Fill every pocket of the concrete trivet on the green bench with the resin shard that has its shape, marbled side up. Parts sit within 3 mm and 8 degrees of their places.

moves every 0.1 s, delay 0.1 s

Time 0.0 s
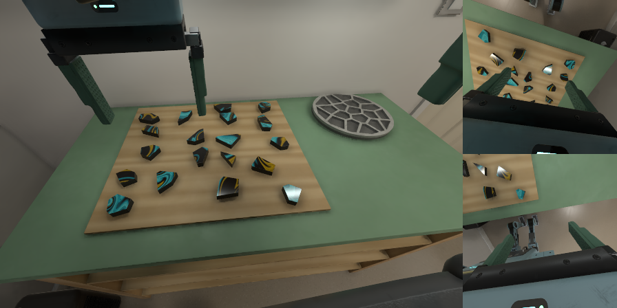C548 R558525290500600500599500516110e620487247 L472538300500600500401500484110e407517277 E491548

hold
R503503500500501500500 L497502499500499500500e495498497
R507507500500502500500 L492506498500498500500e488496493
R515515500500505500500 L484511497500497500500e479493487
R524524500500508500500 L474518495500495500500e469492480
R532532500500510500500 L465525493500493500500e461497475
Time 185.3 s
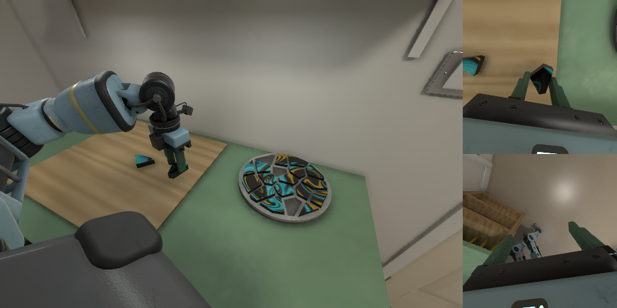C538 R614576187500600500535500406110e587519115 L464590346499600501578501437039e394550326 E540538

L559499483
L559500483500499499500
L559500482
L559499482
L559499483500499500500
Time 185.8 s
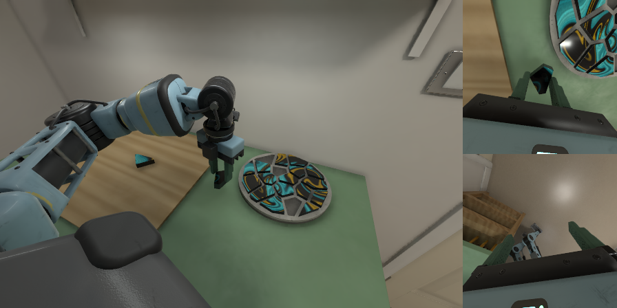C538 R614575187500600500535500406110e587519115 L497590337500600500579500439039e426553339 E540538

L559500483e558491505
L558501482e557486500
L553501484501499499500e552492496
L545503487
L534507491
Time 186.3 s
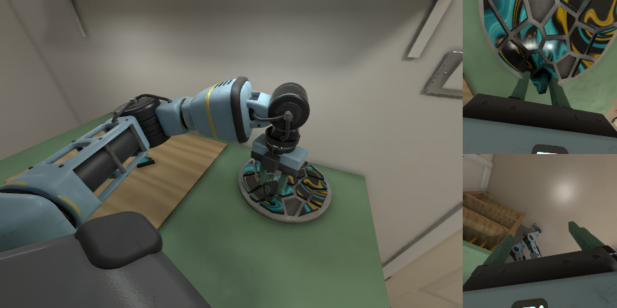C538 R614576188500600500535500406110e587519116 L528591328499600501580501440039e456550339 E540538

L524511493
L513512496
L506509499
L502505500
L500503500
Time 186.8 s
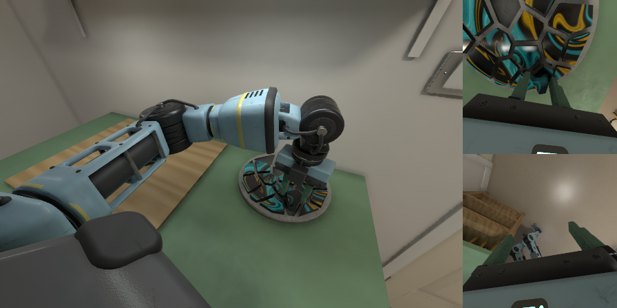C538 R614576187500600500535500406110e587519115 L538596325500600501580501440039e463552337 E540538

hold
hold
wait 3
L500503499500499500500
L500507499
L500508500
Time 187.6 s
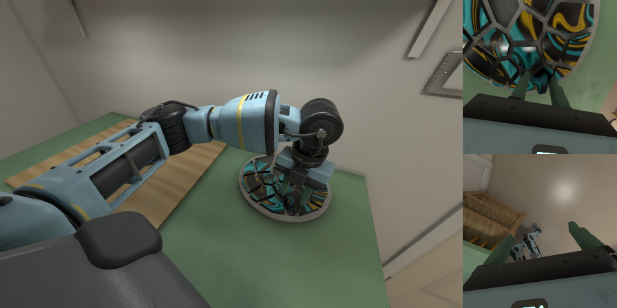C538 R614576187500600500535500406110e587519115 L538597325500600501581501441039e463553337 E540538

L500506500
L500504500
L500503500
L500502500
hold
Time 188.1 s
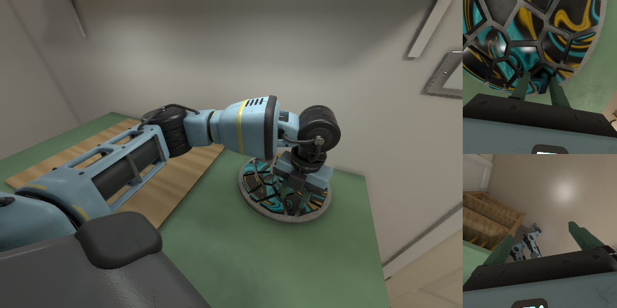C538 R614576188500600500535500406110e587519115 L537600325500600501581501441039e462554337 E540538

hold
L500500500500500500514
L500500500500500500507
hold
hold
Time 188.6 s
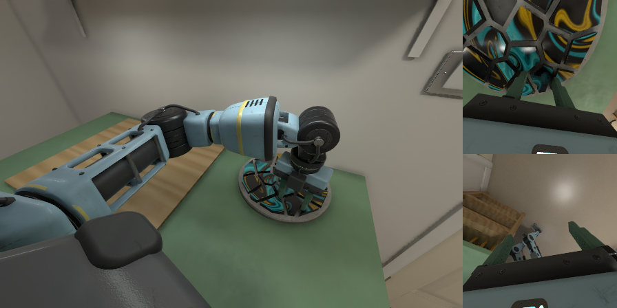C538 R614576187500600500535500406110e587519115 L538600325500600501581501441046e462554337 E540538

hold
hold
L500495500
L500489500
L499483497
L497479493
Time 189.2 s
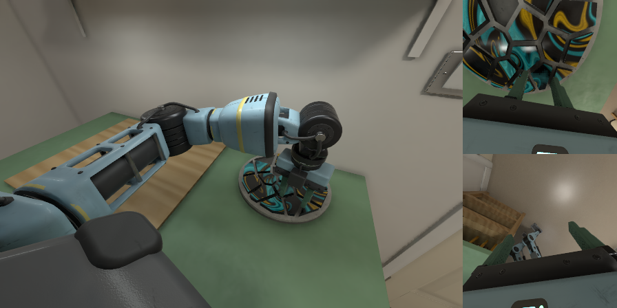C538 R614576187500600500535500406110e587519115 L537596325500600501581500441046e463552337 E540538

L494477490
L493479489e498483501
L494486490e497483501
L496492492e496489501
L497497496e499493500
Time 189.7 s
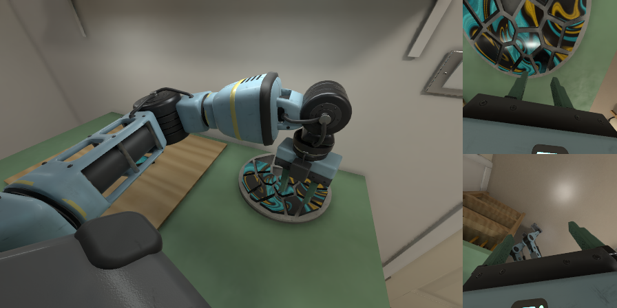C538 R614575187500600500535500406110e586519115 L535586319500600501581500441046e461545337 E540538

hold
L500500500
hold
hold
B500498500
B500495500
